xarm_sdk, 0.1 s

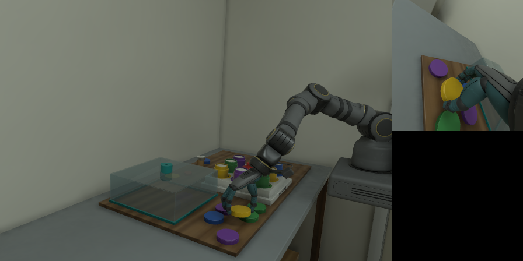R 349 524 64, 0 0 -100, 75 67 0, 51, tips 13 8 105, 17 72 106, 3 72 105. Base. Camera 61 1247 420, 51 -84 -18, -85 -53 4
arm.set_servo_cartesian([349.5, 524.0, 64.0, -180.0, -0.3, 131.7])
arm.set_gripper_position(542)
arm.move_thumb(12.9, 7.6, 104.5)
arm.move_index(17.4, 71.6, 105.6)
arm.move_middle(3.2, 71.6, 105.1)
base.move(0.0, 0.0, 0.0)

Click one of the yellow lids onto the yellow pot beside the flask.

arm.set_servo_cartesian([353.7, 470.9, 111.3, -179.9, -0.2, 131.3])
arm.set_gripper_position(367)
arm.move_thumb(15.9, 44.6, 95.5)
arm.move_index(17.4, 47.6, 101.6)
arm.move_middle(3.2, 58.6, 103.1)
base.move(-0.2, 0.0, 0.0)
